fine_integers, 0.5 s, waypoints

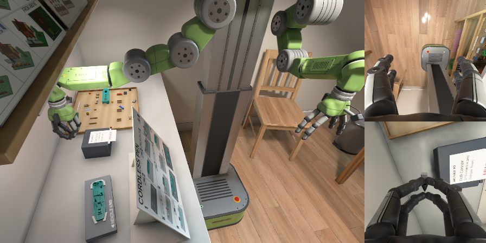R 53 -763 119, 0 0 -100, 19 98 0, 0, tips 19 -8 145, 18 7 145, -18 6 145, -18 -5 145. L 345 172 255, 0 0 -100, 0 -100 0, 126, tips 18 74 147, 18 -74 147, -18 -74 147, -18 74 147. Base. Camera 777 -472 734, -75 21 -63, 22 97 5
5258,-76267,11918,2928,31266,-43,0,1857,-750,14545,1842,732,14549,-1842,590,14511,-1842,-531,14527,34537,17170,25525,-31408,3,-13,12610,1842,7400,14657,1842,-7408,14653,-1842,-7408,14653,-1842,7408,14653,0,0,0

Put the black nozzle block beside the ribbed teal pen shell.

24157,-72427,11937,660,31435,26,0,1857,-45,14229,1842,-349,14050,-1842,-483,13972,-1842,539,13987,34809,17167,25441,-31406,3,10,12610,1842,7400,14657,1842,-7408,14653,-1842,-7408,14653,-1842,7408,14653,-9,1,0
